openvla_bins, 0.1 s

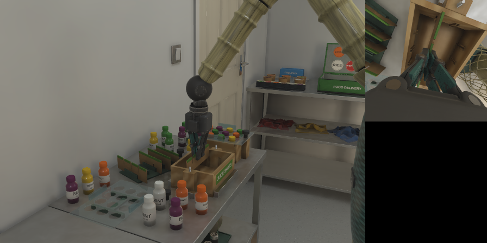R 54 111 1244, 0 95 30, 88 14 -45, 2. Base. Camera 1399, -1 -95 -30

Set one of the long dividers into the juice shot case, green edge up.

128 134 130 128 128 128 0 128 128 128
